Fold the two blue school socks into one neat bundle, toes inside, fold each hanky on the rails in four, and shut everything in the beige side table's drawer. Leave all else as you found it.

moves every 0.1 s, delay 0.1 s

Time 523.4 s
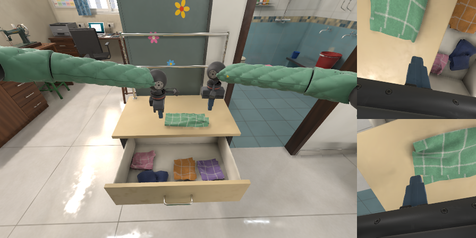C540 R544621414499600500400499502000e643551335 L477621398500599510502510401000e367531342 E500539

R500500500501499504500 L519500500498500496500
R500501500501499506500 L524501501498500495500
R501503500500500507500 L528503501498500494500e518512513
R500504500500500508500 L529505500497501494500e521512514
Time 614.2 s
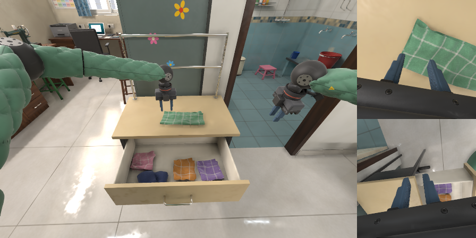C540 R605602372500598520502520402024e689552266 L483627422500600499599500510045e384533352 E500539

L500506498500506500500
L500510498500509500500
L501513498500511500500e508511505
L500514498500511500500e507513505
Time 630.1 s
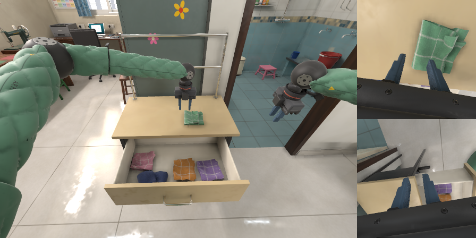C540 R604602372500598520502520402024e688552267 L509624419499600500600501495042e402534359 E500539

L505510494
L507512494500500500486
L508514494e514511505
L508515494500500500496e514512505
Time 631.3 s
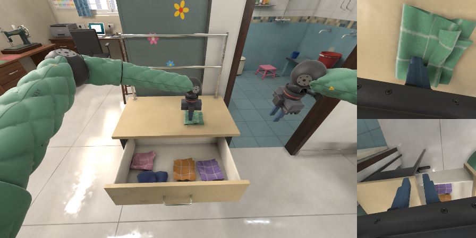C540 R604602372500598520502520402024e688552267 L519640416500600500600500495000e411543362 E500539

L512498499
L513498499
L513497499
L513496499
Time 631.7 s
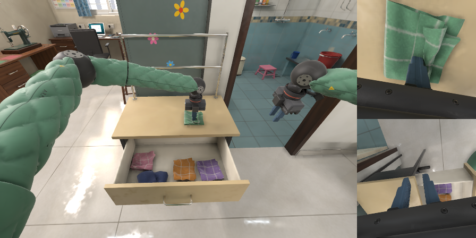C540 R604602372500598520502520402024e688552267 L525640416500600500600500495000e416544363 E500539

L513495499
L514495498e520503503
L513496498
L513496499
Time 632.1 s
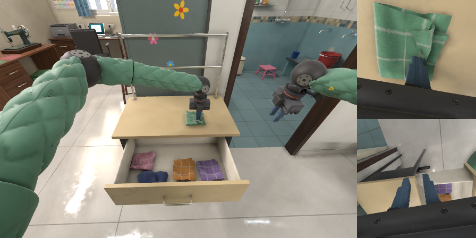C540 R604602372500598520502520402024e688552267 L530639415500600500600500495000e421543364 E500539

L513498499
L514498499
L513498499
L513498498
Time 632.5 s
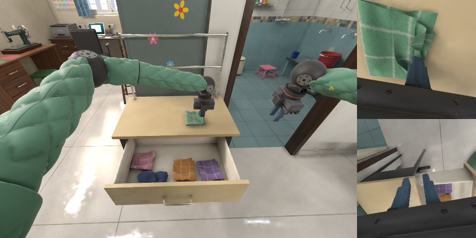C540 R604602372500598520502520402024e688552267 L536638415500600500600500495000e426544364 E500539

L512497498
L509494499501500500510
L504487499501500500507e513497501
L499480499500500500514e507493500
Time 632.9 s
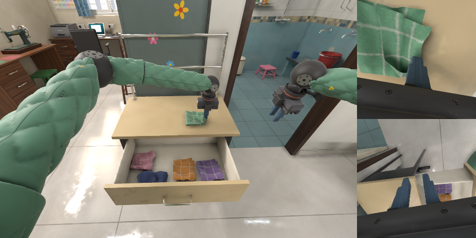C540 R604602372500598520502520402024e688552267 L540637415500600500600500495008e429543364 E500539

L494476500e503493500
L489476502500500500514
L479480503
L469484505500500500508
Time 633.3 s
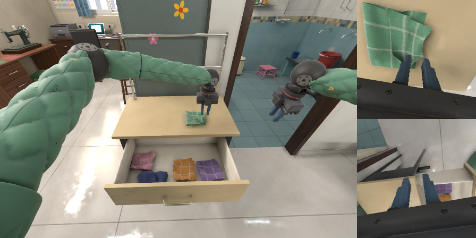C540 R604602372500598520502520402024e688552267 L536628416499600500600501495022e425538364 E500539

L463489506e477499497
L461493507500500500510e478500497
L463498506e479503497
L466502506500500500506e480507497
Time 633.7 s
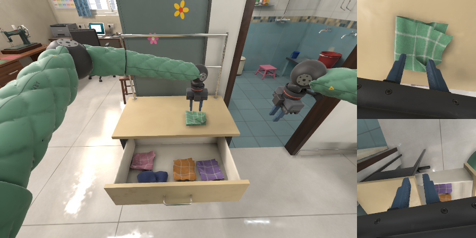C540 R604602372500598520502520402024e688552267 L521625419500600500600500495040e412536361 E500539

L473504505e488509499
L479505503e491509499
L489502501e500507501
L495500500
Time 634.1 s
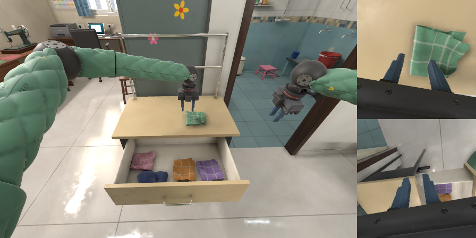C540 R605602372500598520502520402024e688552266 L512627421500600500600500495046e406537360 E500539

hold
hold
L501502498500500500490
L504505497500500500473
L507509496
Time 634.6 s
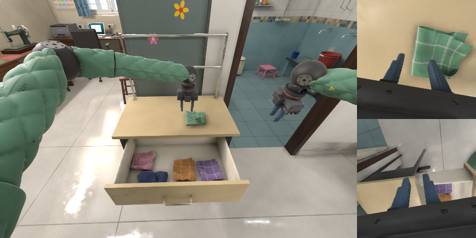C540 R604602372500598520502520402024e688552267 L513628421500600500600500495046e407537361 E500539

L509512496500500500468
L508514496
L508514496500500500495
L506515497
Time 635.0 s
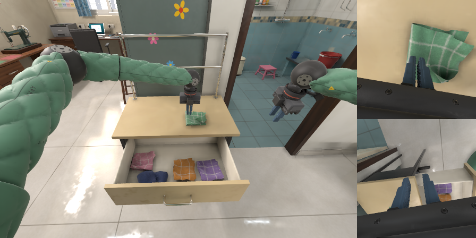C540 R604602372500598520502520402024e688552267 L516634420499600500600501495000e410541362 E500539

L505515497e514513504
L504513498e512511503
L504508499
L505504499
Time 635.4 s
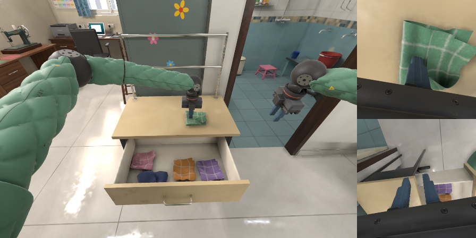C540 R604602372500598520502520402024e688552267 L519640419499600500600501495000e413544362 E500539

L508501499
L510499499
L512498498
L512497498
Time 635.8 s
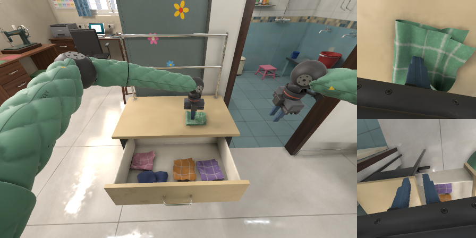C540 R604602372500598520502520402024e688552267 L523641419499600500600501495000e417545363 E500539

L512497497
L512497498
L512496498e517503502
L513495498
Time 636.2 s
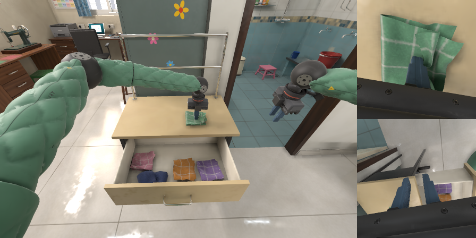C540 R604602372500598520502520402024e688552267 L528641419499600500600501495000e421545364 E500539

L514495497
L513497497
L513497498
L514497498
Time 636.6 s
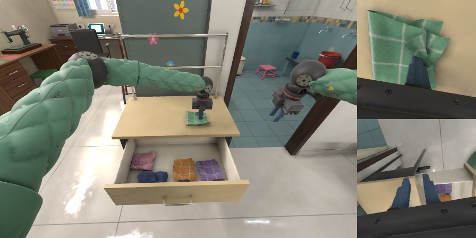C540 R604602372500598520502520402024e688552267 L534640418499600500600501495000e426545364 E500539

L514498497
L513499498
L513498498e519506501
L513497498e520505501
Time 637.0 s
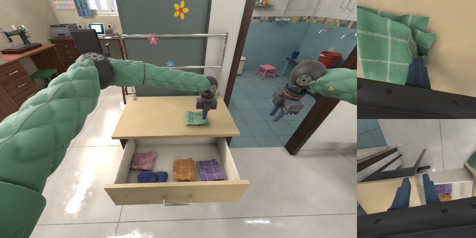C540 R604602372500598520502520402024e688552267 L540640417499600500600501495000e431546365 E500539

L510494498501500499510e516503501
L506489498500500499507
L503482498500500500511
L501477498
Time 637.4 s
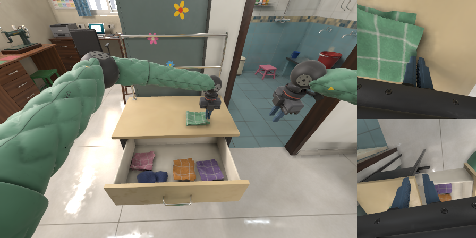C540 R604602372500598520502520402024e688552267 L544637417500600500600500495004e433544365 E500539

L498474498500500500514
L489476500
L479481501500500500507e488492498
L467487502
